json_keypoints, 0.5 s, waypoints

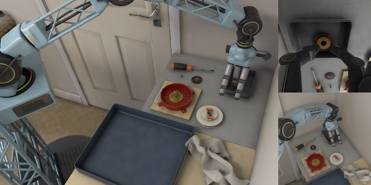R 900 -287 55, -1 0 -100, -81 -58 1, 23, tips 0 -24 176, 30 125 156, 0 22 178, -30 125 157. Base. Camera 275 -908 936, 19 65 -74, 90 -42 -14
{"arm": {"points": [901.5, -286.9, 174.6, 917.7, -274.9, 54.4, 883.1, -299.7, 54.8], "thumb": [0.0, -24.1, 175.7], "index": [30.3, 125.2, 156.4], "middle": [0.0, 21.8, 177.9], "ring": [-30.3, 125.1, 156.6]}, "base": [0.0, 0.0, 0.000]}

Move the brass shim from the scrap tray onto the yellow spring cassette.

{"arm": {"points": [895.9, -281.6, 156.6, 913.8, -269.6, 36.6, 878.6, -295.0, 36.7], "thumb": [0.0, -24.6, 176.3], "index": [30.3, 124.3, 156.4], "middle": [0.0, 22.4, 178.7], "ring": [-30.3, 125.0, 156.7]}, "base": [-0.2, 0.0, 0.000]}
